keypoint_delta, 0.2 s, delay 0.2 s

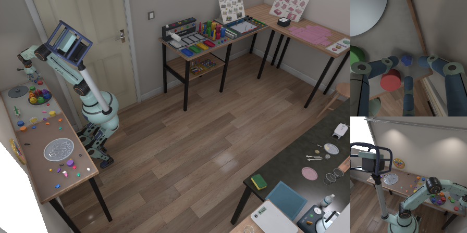R -1299 1363 1817, -12 99 12, 25 -8 96, 39, tips 0 -28 146, 23 13 146, -24 14 147. Base. Camera 1411, 1 71 70, 100 -1 0

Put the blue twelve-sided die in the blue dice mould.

R499503501499501495501500504t500500500i502502500m500500500 B500500500
